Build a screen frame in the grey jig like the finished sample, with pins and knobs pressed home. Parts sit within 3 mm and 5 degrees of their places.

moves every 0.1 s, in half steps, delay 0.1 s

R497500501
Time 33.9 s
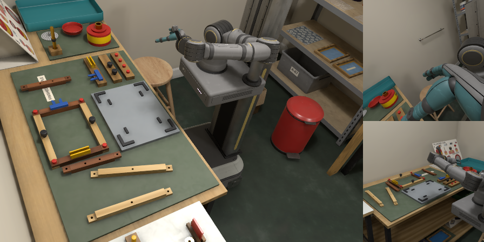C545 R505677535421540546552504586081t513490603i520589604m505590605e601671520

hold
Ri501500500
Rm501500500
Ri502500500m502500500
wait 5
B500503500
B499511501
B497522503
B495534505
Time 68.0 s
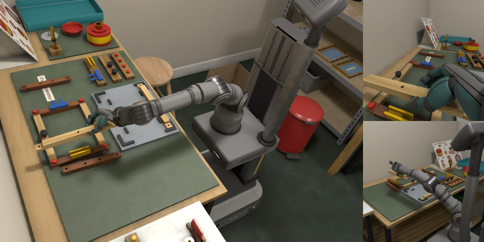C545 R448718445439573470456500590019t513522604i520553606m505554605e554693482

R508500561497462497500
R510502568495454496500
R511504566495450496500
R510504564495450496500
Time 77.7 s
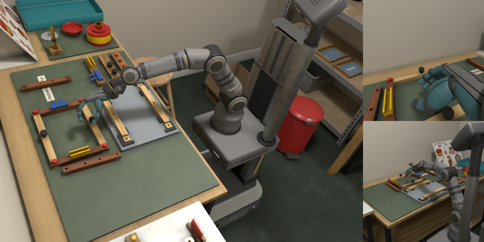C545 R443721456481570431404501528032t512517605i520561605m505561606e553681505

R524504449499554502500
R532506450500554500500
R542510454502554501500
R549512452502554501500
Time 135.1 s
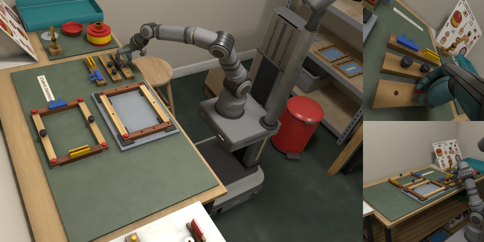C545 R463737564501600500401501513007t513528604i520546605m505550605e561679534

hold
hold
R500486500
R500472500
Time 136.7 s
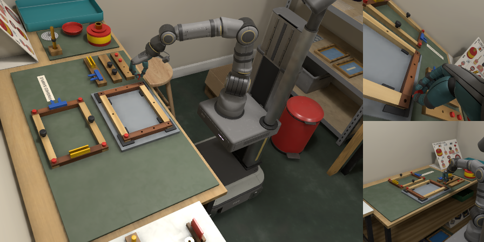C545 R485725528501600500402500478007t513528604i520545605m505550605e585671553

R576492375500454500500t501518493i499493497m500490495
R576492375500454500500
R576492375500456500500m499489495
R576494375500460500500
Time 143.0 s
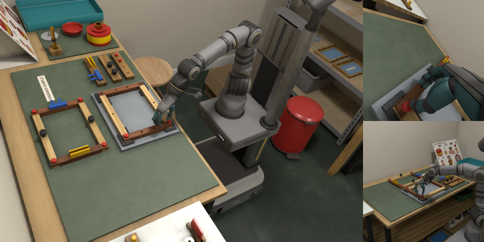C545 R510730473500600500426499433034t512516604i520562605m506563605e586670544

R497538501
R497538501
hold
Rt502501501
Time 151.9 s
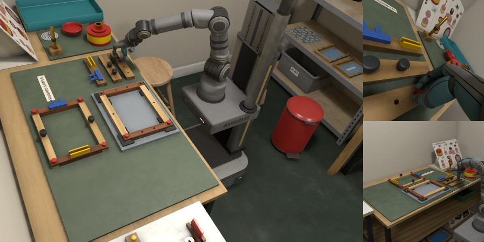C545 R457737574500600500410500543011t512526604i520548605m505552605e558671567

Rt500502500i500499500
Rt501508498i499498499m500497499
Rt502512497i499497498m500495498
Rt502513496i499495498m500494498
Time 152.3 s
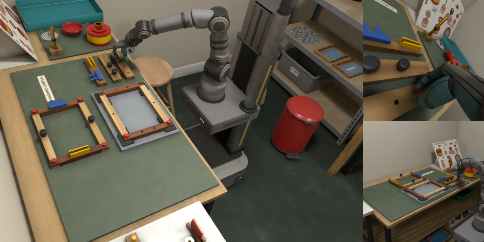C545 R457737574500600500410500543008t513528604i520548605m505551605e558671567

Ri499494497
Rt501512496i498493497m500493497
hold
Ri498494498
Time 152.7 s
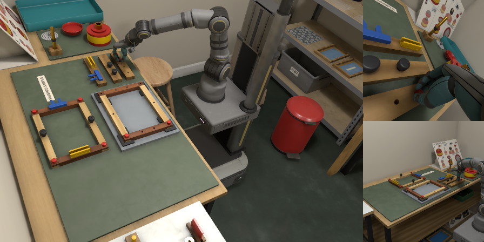C545 R457737574500600500410500543007t513529604i520547605m505551605e558671567

hold
hold
R497486501
R498472499
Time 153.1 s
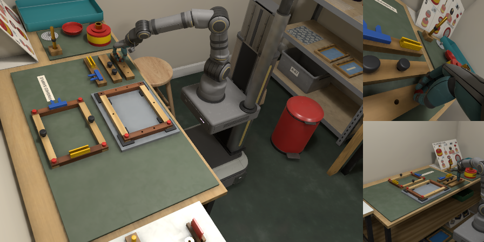C545 R457737574500600500410500543007t513529604i520547605m505551605e558671567

R497456497500496500500
R498446489500492500500
R493440463500482500500
R487440433500474500500
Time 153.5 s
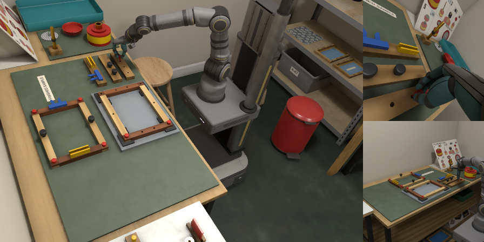C545 R457730572500600500408500540007t513529604i520547605m505551605e559671568

R482454403500464500500
R479468389500458500500
R480484387500452500500
R480490391498452499500
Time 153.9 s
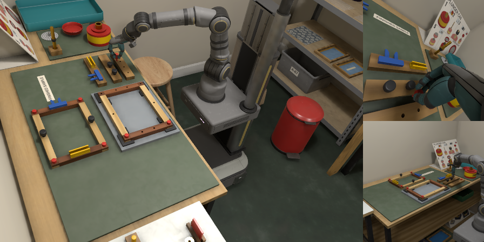C545 R454724557500600500402500521007t513529604i520547605m505551605e558672565

R482496397498450499500
R481496400498450499500
R482498403500450500500
R481498400500450500500e469516464
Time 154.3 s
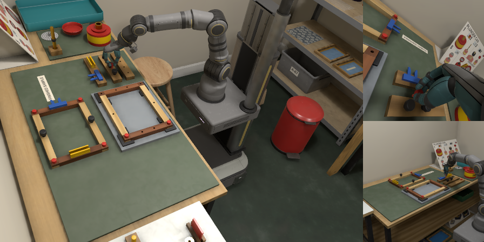C545 R452723542500600500400500495007t513529604i520547605m505551605e554673561

R481498394500450500500
R480498387498452499500
R478502380497454501500
R477510382497458501500
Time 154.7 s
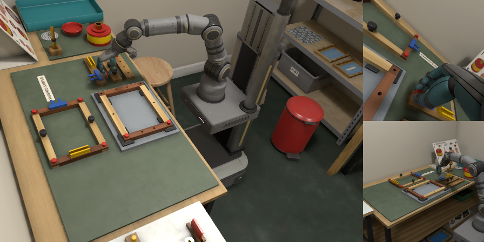C545 R449723525501600500405501470007t513529604i520547605m505551605e548676555

R481522400499468502500t500512496i499495498
R487530428500478500500t500514495i499494498m500493497
R493526458t500513496
R497516480498494499500t500512496i499495498
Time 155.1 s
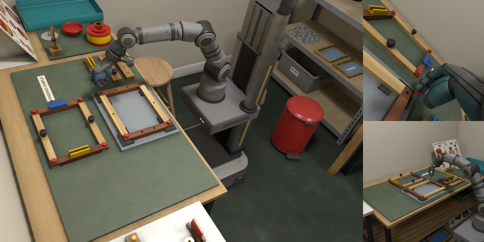C545 R446726512500600501410500457007t512529604i520547605m506551605e543680551

R498508493
hold
hold
hold
R502504501499500504500
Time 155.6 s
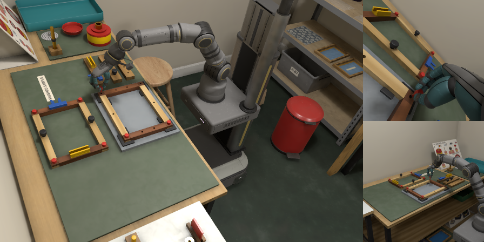C545 R446728511500600500410500456007t512529604i520547605m506551605e542681550

R502508501500500506500
R502514501
R502518501
R499514502
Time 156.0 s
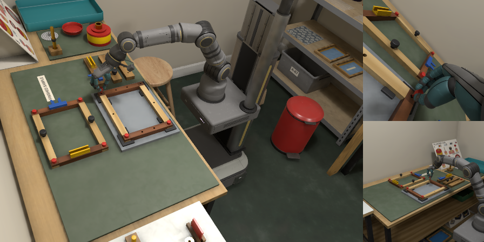C545 R446729511498600500410498456007t512529604i520547605m506551605e544680551

hold
hold
hold
R500506500
R500510500
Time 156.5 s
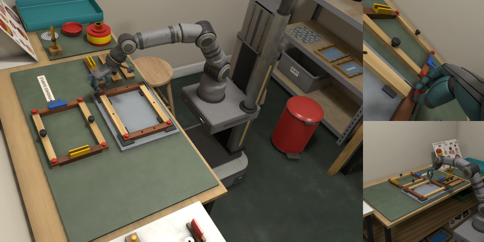C545 R446730511498600500410498456007t512529604i520547605m506551605e544680551

R500514500
R500516500t502513496
Rt502515495i499494498m499492496
Rt502517494m499491496
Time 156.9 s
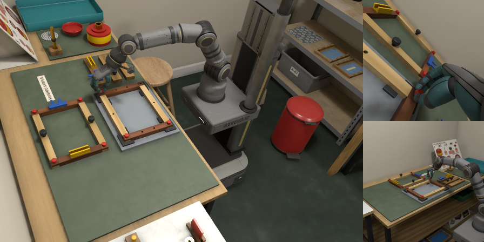C545 R446731511497600500410497456007t512529604i520547605m506551605e544680551

Ri499493498
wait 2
R497502501t501509497i499497499m500495498
R497498501t500499500i500501500m500499500
Ri500502500m500501500
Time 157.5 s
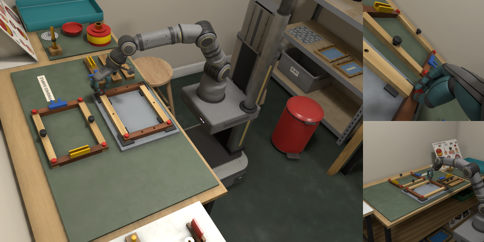C545 R446732511497600500410498456007t513529604i521546605m505551605e544680551

Rt500499500i500502500m500502500
Rt500499500i500503500m500502500
Rt500498500i500503500m500503500
Rt500491500i500512500m500509500
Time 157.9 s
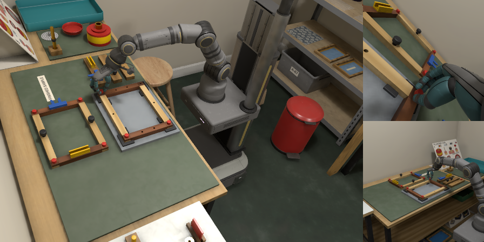C545 R446732511498600500410498456012t513527604i521549605m505553605e543680551

Rt500488500i499513500m500510500
R500498500t500491500m500507500
R500494500
R500488500t500499500
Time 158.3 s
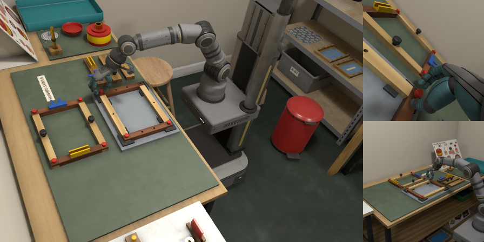C545 R446732511498600500410498456033t513517604i520562605m505562605e543680551

R499482502
R497478501501500498500
R492478499500500496500
R481484495
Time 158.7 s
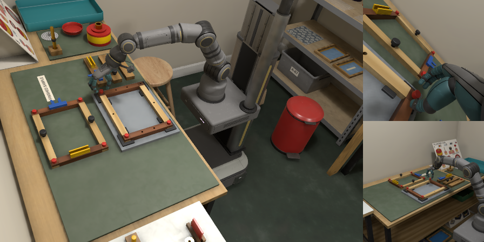C545 R446729511498600500410498456033t513516604i520562605m505562605e543680551

R469490490500500496500
R466496489
R465502491
R476510495
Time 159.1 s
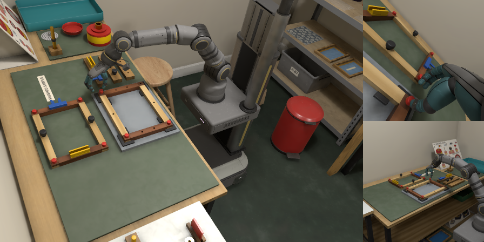C545 R442728509500600500410500456033t513516604i520562605m505562605e538684549

R486518499
R494522500
R498524499
R500526500
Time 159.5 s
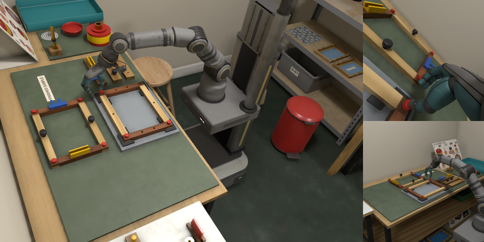C545 R440730509500600500410500456034t513516604i520562605m505562605e536685548

R498532499
R498538499
R498542499
R498534499
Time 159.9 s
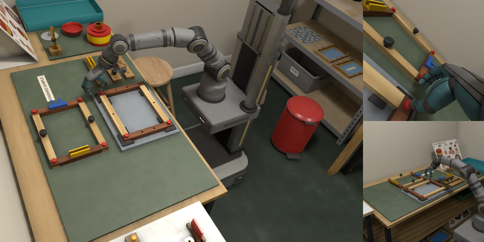C545 R440731509500600500410500456033t513516604i520562605m505562605e536685548

Rt500500501
R496534499
hold
hold
R496512499
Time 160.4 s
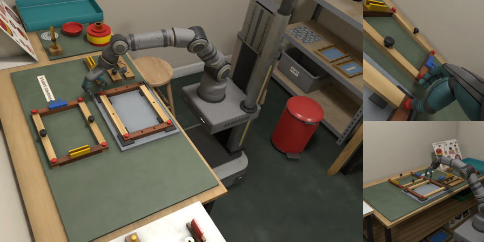C545 R440732509501600500410500456032t512517604i520562605m505562605e536686548

R497490503t500498502
R500468528499504502500
R507452559499510504500
R514452596499518504500t500499500
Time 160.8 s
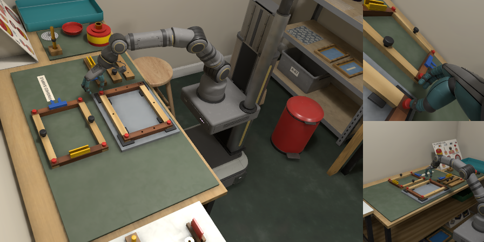C545 R440729512501600500410501457034t512515606i520562605m505562605e537685549

R520468619499522502500t500501499
R521488635500528500500
R522496642500530500500
R523500644500534500500
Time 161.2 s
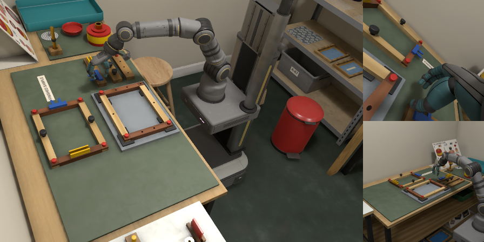C545 R443725531500600499405500469033t513516605i520562605m505562605e544678556

R523502644502536501500
R523502644503538499500
R523504644501538498500
R523504644501536498500
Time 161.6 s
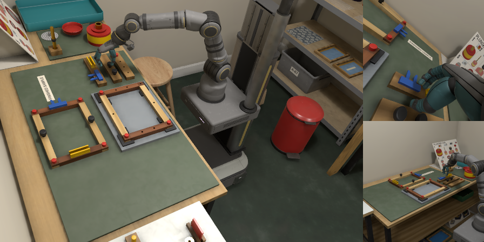C545 R447725552500600500401500488033t513516605i520562605m505562605e551674563

R523504644500532500500
R523510640500528500500
R521516633500524500500
R517526605501518498500
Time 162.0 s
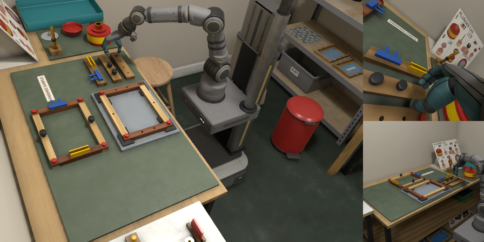C545 R450727574500600499400500504033t513516605i520562605m505562605e554672568

R511532575501512498500
R505528543
R502518522502504501500
hold
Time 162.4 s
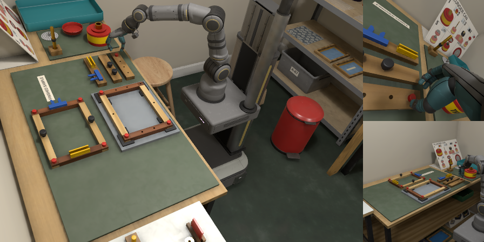C545 R452731583500600500400500509033t513516605i520562605m505562605e554672569

hold
hold
hold
R498514499t500505500i500496500m500495500
R499526497
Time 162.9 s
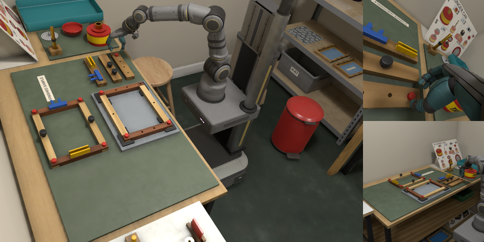C545 R452731584500600500400500509033t513517605i520562605m505562605e554672569

R499534497t500505500i500495500
R500534500t500505500i500495500m500495500
R500526500t500504500i500496500m500496500
R500520500t500504500i500495500m500495500
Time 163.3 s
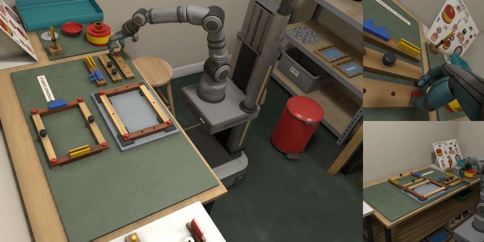C545 R452736584500600500400500509021t513523605i520556605m505556605e553672569

Rt500504500i500495500m500495500
Rt500505500i500495500m500495500
Rt500505500i500495500m500495500
Rt499500500i500495500m501500500
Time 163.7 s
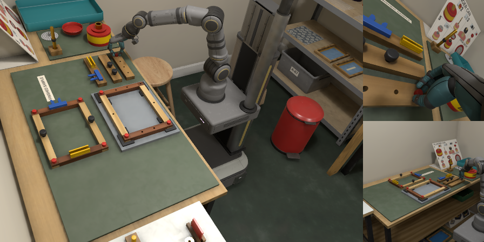C545 R452737584500600500400500509011t513527605i520551605m505551605e553672569

Ri500495500m500501500
hold
Rt501510497i499498499m500495498
Rt502517495i499496498m500492497
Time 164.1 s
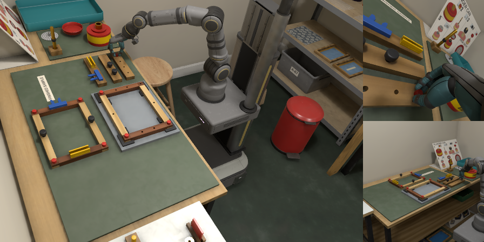C545 R452737583500600500400500509011t512526605i520547606m505552606e553672569

Rt502512497i499498498m500495498
Rt502512497i499496498m499494498
R499498502t502514496i499494498m499492497
R499486502
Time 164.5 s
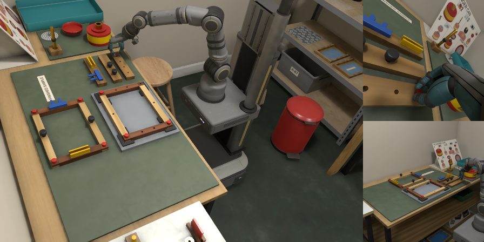C545 R452737583500600500400500509008t513529605i520548605m505551605e553672569

R500470500
R502454494500498500500
R508444484500494500500
R526446456501488498500
